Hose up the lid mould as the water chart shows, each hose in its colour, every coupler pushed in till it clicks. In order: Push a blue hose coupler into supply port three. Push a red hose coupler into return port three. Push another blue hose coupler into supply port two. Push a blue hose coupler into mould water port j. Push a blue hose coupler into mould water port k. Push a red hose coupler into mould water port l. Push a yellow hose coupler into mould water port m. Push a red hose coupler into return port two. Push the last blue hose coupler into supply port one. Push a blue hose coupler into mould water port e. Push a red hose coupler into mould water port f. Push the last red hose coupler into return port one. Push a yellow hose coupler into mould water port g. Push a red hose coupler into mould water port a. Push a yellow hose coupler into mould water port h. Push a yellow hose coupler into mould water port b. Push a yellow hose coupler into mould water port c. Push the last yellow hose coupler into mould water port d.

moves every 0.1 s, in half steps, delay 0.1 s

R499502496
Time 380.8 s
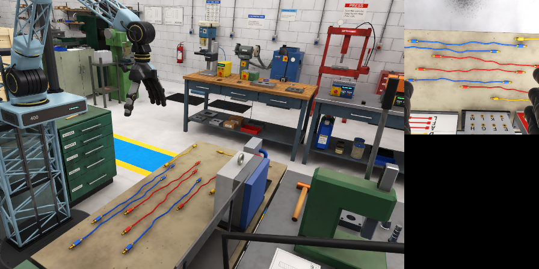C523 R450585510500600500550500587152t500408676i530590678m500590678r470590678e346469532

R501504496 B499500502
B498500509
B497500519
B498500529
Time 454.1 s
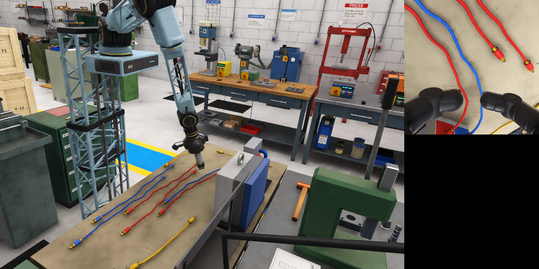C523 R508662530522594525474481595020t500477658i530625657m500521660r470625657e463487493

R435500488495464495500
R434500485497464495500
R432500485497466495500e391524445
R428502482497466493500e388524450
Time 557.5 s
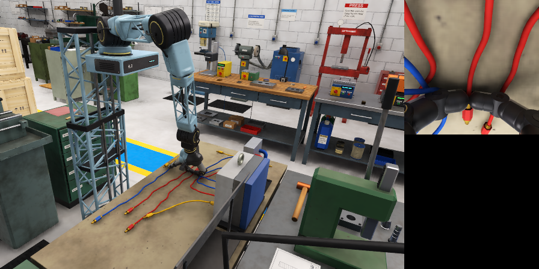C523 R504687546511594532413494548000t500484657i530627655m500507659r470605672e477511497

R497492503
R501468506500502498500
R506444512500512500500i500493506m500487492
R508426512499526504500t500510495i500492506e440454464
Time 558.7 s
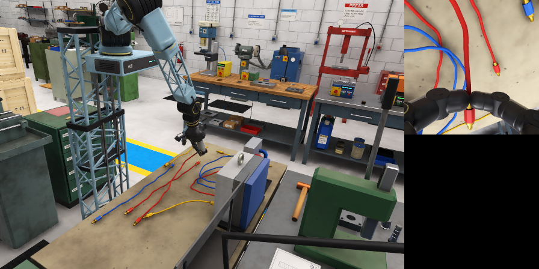C523 R509654546518595526452485587000t500485658i530603673m500507660r470605673e454490487

R518474457505534505500t500504498i500503498m500495497r500509494e482472500
R520478455505536505500i500508495r500511492e480482498
R530484459505536505500i500510494r500510493
R540488470505536505500i500509495m500494497r500507495
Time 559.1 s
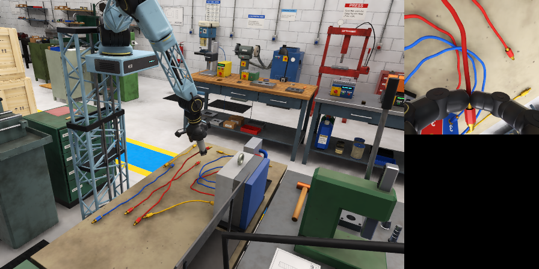C523 R513649536521595524478480596000t500485658i530605671m500507660r470611668e450483487

R547498492505536505500i500506496r500506495
R548506515505534505500i500504497e543504520
R546512531505532503500e522532501
R542514534506532501500r500498501e502552484
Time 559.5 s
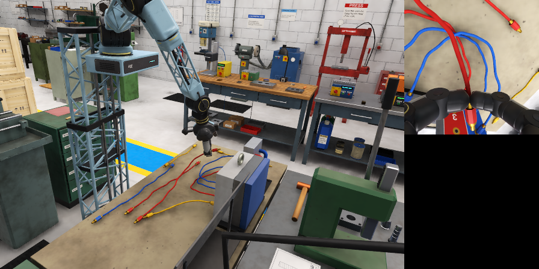C523 R523649536524595522505476597000t500485658i530612667m500507661r470617664e454484489

R544518530506534501500r500496502e505556485
R555524529508536502500r500497502e511566488
R561530522508534502500e509574488
R561536501506530501500e508572490
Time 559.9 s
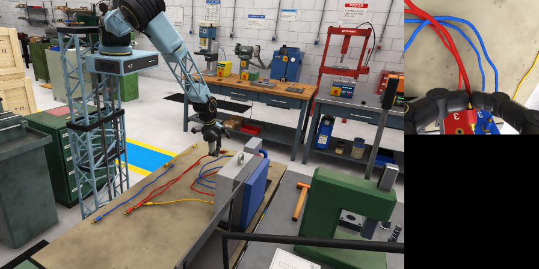C523 R534654543528594520530471591000t500485658i530613666m500507661r470614665e456495487

R555536484504522499500
R546532479
R532522485
R516508491
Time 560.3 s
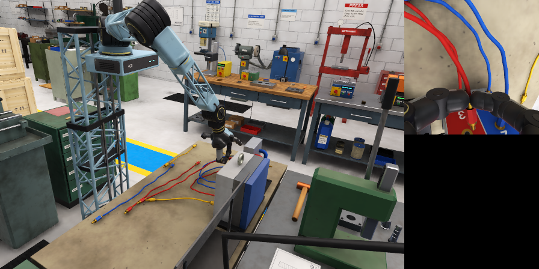C523 R545661540530593519542469585000t500485658i530613666m500507661r470614665e461507487

hold
R498500500498502500500i500499501r500498501
Ri500497502r500496503
R500500502500500500500i500495503r500494504
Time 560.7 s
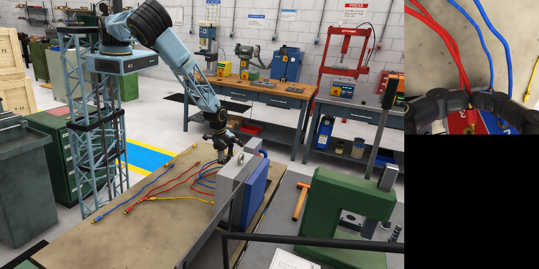C523 R546662539531593518542470585000t500485658i530613666m500507661r470613666e462508487

R500498500i500495504r500495504
Ri500496503r500496503
Ri500497502r500497502
Ri500498501
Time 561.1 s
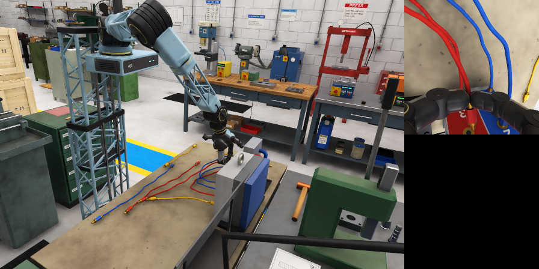C523 R546661539531593518542469585000t500485658i530608670m500507661r470608670e462507487

R498504500500506500500i500499500
R496514499500516500500i500499500
R498518498500520500500
R501510496500512500500
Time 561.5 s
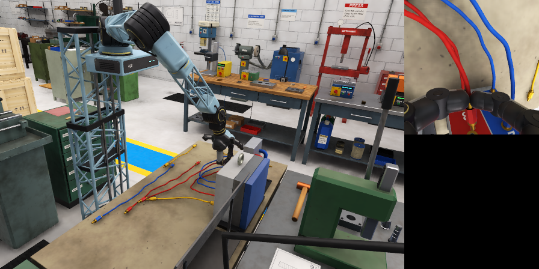C523 R545664539532593516548469582000t500485658i530605671m500507661r470606671e460511486

hold
hold
hold
hold
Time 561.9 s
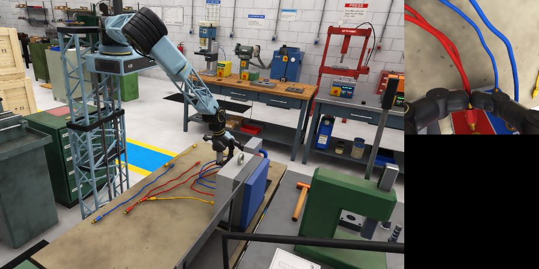C523 R546664539532593515551469580000t500485658i530605671m500507661r470606671e458514485

R509498498
R517494498
R521494497
R519496496
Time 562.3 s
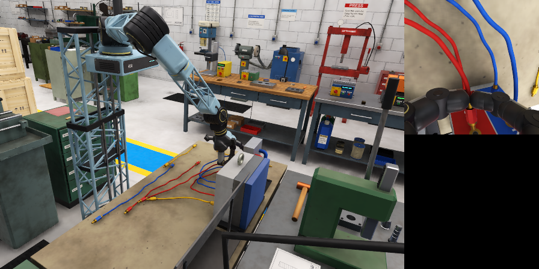C523 R548663538532593515551469580000t500485658i530605671m500507661r470606671e460513485

R515498495
R511502496i500499501r500499501
R506504499t500505498i500496502m500493496r500496502
R506504499t500504498i500495503m500494497
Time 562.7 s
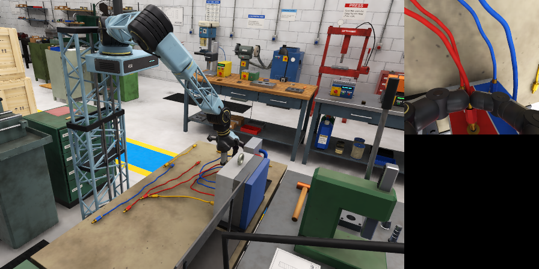C523 R551664537532593515551469580000t500485658i530605671m500507661r470606671e463512487

R507502497i500498501r500498501
R507502495t500505497i500499501m500493496r500499500
R507498497i500497501r500497501
R504494499i500496502r500495502
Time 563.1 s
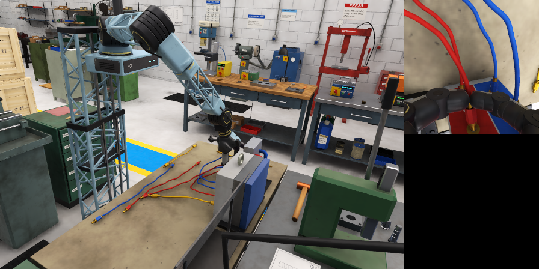C523 R553664537532593515551469580000t500485658i530602673m500507661r470602673e464512488

R504492499i500495502m500492495r500495502
R504494499t500506497m500491495
R504494499i500499501m500490494r500499501
R504492499t500507496i500501500r500501500
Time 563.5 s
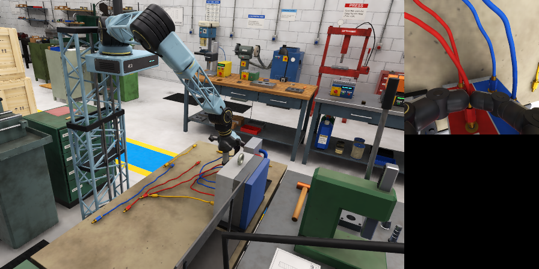C523 R553663537532593515551469580000t500485658i530597675m500507661r470597675e464511488

Rm500489493
Rt500508496i500502499m500488493r500502499
Rt500508495
Rt500509495m500487492
Ri500499500m500486491r500499500
R505498497t500510494i500498501r500498501
R507494495500496500500i500497501m500485490r500497501
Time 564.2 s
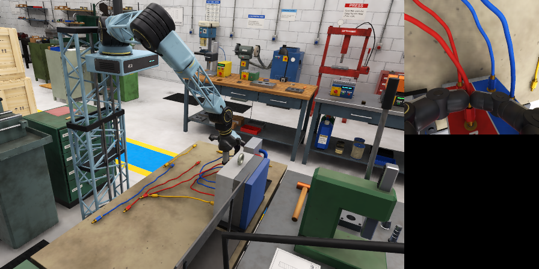C523 R553662537532593515551469580000t500485658i530599674m500507661r470599674e464511488

R510490494500492500500r500498501
R512492492500490500500i500498501r500498501e507492506
R512496492500490500500
R514496491500490498500i500499501
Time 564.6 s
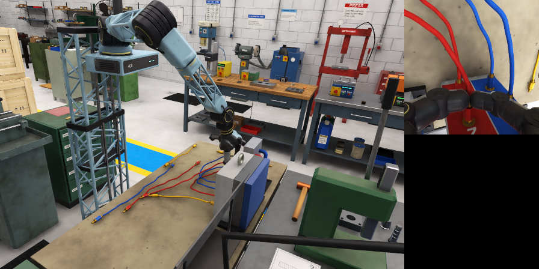C523 R554661537531594517547469583000t500485658i530596675m500507661r470596675e466509489

R518496492498492498500r500499501
R521496490
R523496487
R521498488
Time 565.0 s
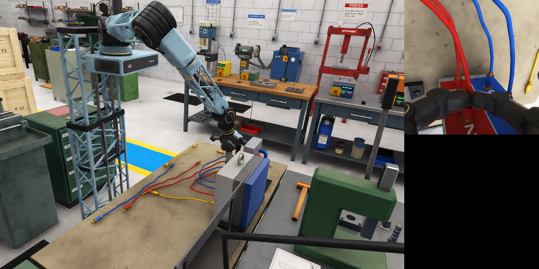C523 R555661536530593518543469585000t500485658i530595676m500507661r470595676e466509490

R524496485
R526496485
hold
hold
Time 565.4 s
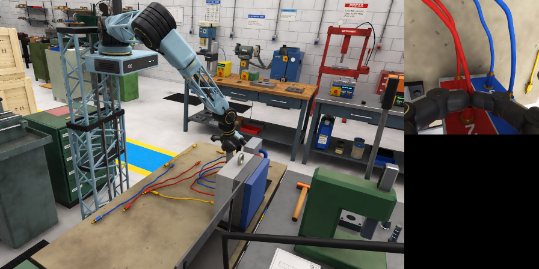C523 R555661536530594519543469585000t500485658i530595676m500508661r470595676e466510489

R514498493
R504498499
R504500499500498500500t500506496i500507496m500491494r500508496
Rt500498499i500519490m500504498r500517491
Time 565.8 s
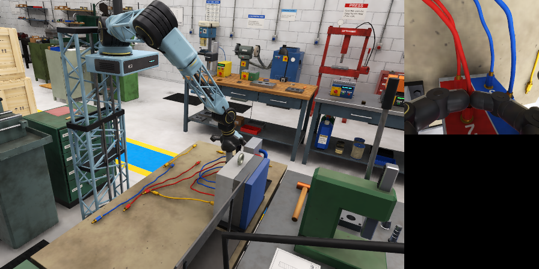C523 R555661536531593518542469585000t500485658i530595676m500507661r470595676e466509490

R505498497t500492500i500522486m500512499r500528482
Rt500491501i500520486m500514500
Rt500492500i500512491r500514489
Rt500496500i500509493m500505501
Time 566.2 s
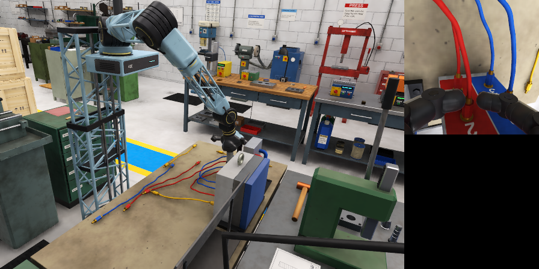C523 R556661536530593519542469585016t500479658i530618662m500518660r470621660e466509490

Rt500499499i500505496m500501500
R498496502r500501499
R488476508
R473452512500498500500e482454496
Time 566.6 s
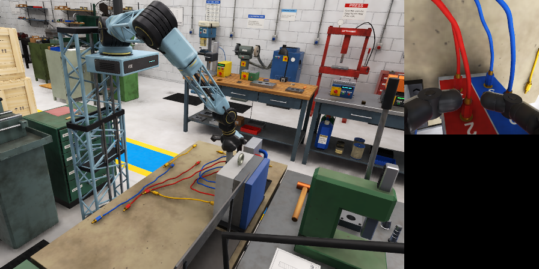C523 R555660536530593519542469585021t500477657i530624657m500521660r470624658e466509490

R447448517498486500500e469442491
R424458518494474499500r500502498e465446490
R416474516494466499500e465456490
R416488516494464499500e469468491
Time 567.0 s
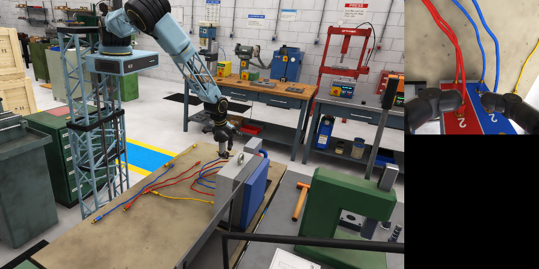C523 R543650539529594520530472591021t500477657i530625657m500521660r470623659e461497489

R421498515494464499500e473478492
R425500514494462499500e480480496
R428502513494462499500
R432502511495464497500
